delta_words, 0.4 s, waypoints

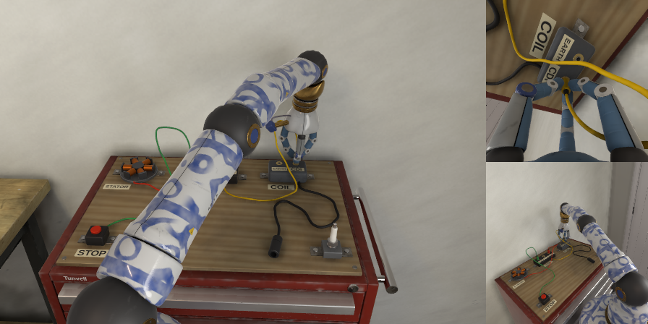R 138 560 930, -5 99 13, 6 -12 99, 8, tips 0 -14 146, 9 6 144, -9 6 144. Base. Camera 620, 0 53 85, 100 0 0

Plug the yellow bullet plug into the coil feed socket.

R right 1 down 13 away 1 tipaway 0 close 8t500518490i481489487m519488487 B500500500
